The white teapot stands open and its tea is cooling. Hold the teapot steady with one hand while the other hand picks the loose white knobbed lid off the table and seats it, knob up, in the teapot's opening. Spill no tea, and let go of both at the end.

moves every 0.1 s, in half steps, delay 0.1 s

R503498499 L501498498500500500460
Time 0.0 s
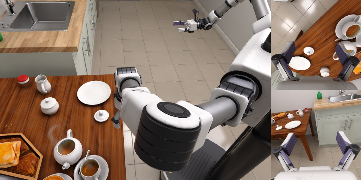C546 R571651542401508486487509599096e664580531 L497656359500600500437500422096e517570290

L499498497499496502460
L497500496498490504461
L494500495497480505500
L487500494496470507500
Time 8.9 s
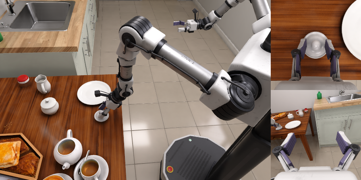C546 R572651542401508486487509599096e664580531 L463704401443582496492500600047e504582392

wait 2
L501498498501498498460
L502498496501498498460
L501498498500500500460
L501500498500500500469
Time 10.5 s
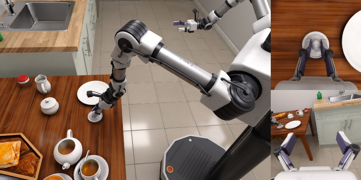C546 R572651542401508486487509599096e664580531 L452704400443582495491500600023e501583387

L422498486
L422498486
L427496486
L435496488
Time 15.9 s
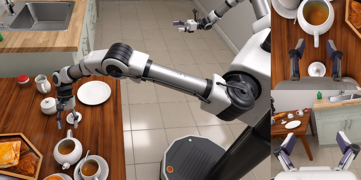C546 R571651542401508486487509599096e664580531 L431685366506586449401500489055e491596370

hold
hold
hold
L501512498500500500489
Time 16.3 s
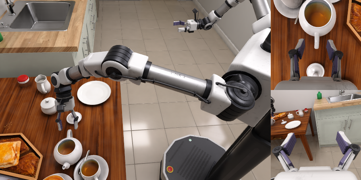C546 R572651542401508486487509599096e664580531 L432685366507586449401500486055e491597370

L499528497
L499542497
L499548497
L502552496
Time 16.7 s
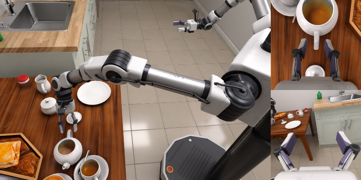C546 R571651542401508486487509599096e664580531 L431692366507586449401500486044e491602371

L502550496
L499542497
L499534497
L501520498
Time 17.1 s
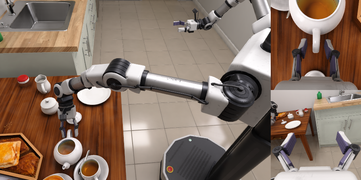C546 R571651542401508486487509599096e664580531 L431701365508586449401500486044e491611372

hold
hold
hold
hold
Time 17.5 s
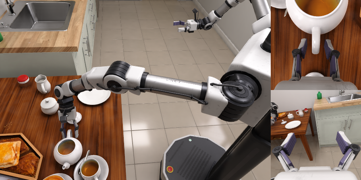C546 R572651542401508486487509599096e664580531 L431703365507586449401500486044e491614373

L504498497500500500460
L504498497500500500460
L504498497500500500460
hold
hold
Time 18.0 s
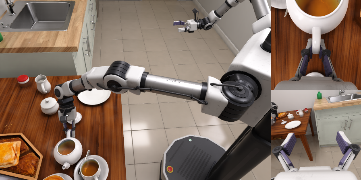C546 R571651542401508486487509599096e664580531 L431703365507586449401500486013e491614373

hold
hold
hold
R490506484500496500460 L507494508502504501500
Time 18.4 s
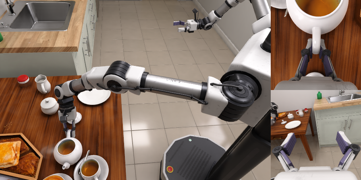C546 R572651542401508486487509599096e664580531 L431703365507586449401500486013e491614373

R476516468502490501460 L513492520502510501500
R457528446502484501461 L518492536500516500500
R444538433502478501500 L525494548500522500500
R434546421501476503500 L534494557500526500500
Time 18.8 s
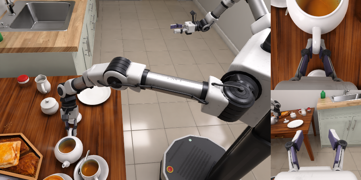C546 R567654537402508480481509598056e654580531 L433703369504586449400500492013e491610374

R431548417503474504500 L542494560500530500500
R432546416503474504500 L548494561500530500500
R434546417504474502500 L552494563500530500500
R434546417502474501500 L558494564500530500500
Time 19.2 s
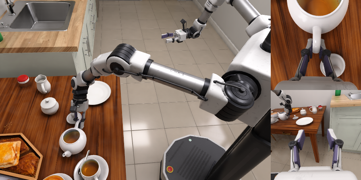C546 R553663521407507463464507593055e626585527 L440703380493586449401499513013e495601382

R434548417502474501500 L563496567501530498500
R433546418501476503500 L569496565501526498500
R435546419503476504500 L571496564498524499500
R435546419504474502500 L572496562498520499500
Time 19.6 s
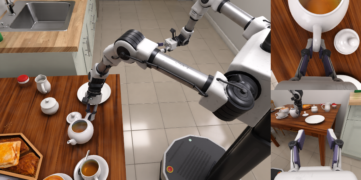C546 R539673504415506447447505585055e604595517 L451703393482586452406499533013e501593393

R433548418504474502500 L574496563499518497500
R433546418504474502500 L570496561501514498500
R436546417504476502500 L569498560501512498500
R438546416504476502500 L566498561501510498500
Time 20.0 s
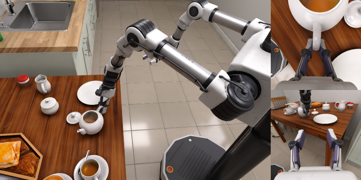C546 R525683488427506432432503574055e588607504 L465703406476585454411499546013e511589404

R441546416502476501500 L565496563500508500500
R443546416504476502500 L563496567500506500500
R449542422504478502500 L559496567
R461532439504484502500 L549496559501502498500
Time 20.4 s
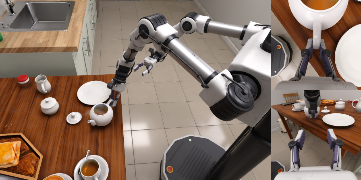C546 R512693470440506420420501560055e579621492 L478703418473585455414499551013e522588415

R475520456502490501500 L543498554501502498500
R488510479 L533500543
L523502531
R501498503 L512502517
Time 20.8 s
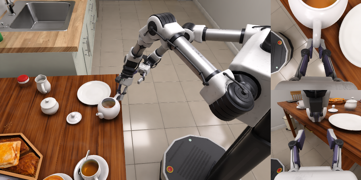C546 R506698460448507415415500552055e577631485 L486703429473585456415500552013e531589422

hold
hold
hold
hold
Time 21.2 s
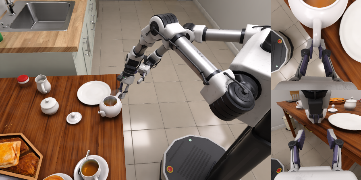C546 R506698461447507415415500553055e577631485 L487703431473585456415500552013e532590423

hold
hold
R503496499
hold
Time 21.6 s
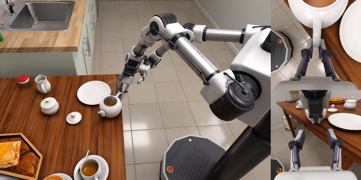C546 R506698461447507416415500553055e577631485 L487703431473585456415500552013e532590423

hold
R503498499
hold
L503498499500500500500
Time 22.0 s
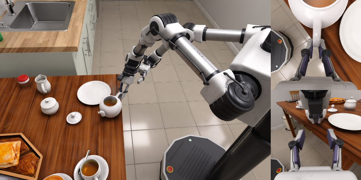C546 R506698461447507416415500553055e577630485 L487703431473585456415500552013e532590423

hold
L501498498
hold
L503496499
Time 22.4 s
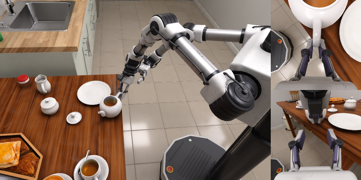C546 R506698461447507416415500553055e577630485 L487703432473585456415500552013e532590423

hold
hold
hold
R504498497500498500492 L501498498500500500540
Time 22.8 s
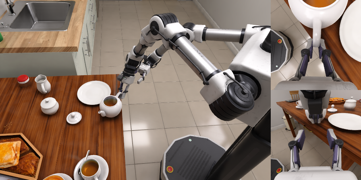C546 R506698461447507416415500553055e577630485 L488703432473585456415500552013e532590423

L501498498500500500540
R503498499500500500500 L501498498500500500540
L503498499500500500531
hold
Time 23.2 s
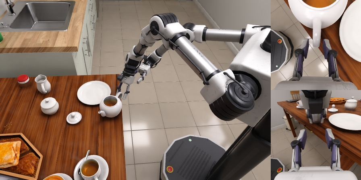C546 R506698461448507415415500553047e577631485 L487703432473585456415500552048e532590423

hold
hold
L501488498500504500500
L500470496501510498500
L495442493504520497500
